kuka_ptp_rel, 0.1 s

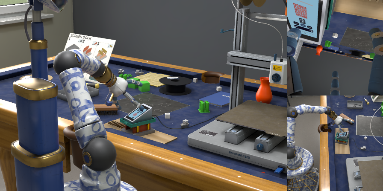R joints 87 -34 126 93 -20 39 -8, 518 367 133, 73 -9 -67, 26 95 15, 142, tips 0 -82 146, 71 41 147, -71 41 147. Torso joints 328. Base. Camera -801 -1188 794, 63 71 -30, 75 -66 1

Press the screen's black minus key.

PTP_REL {A1 0.17, A2 -0.36, A3 0.11, A4 0.00, A5 0.18, A6 -0.28, A7 0.07}
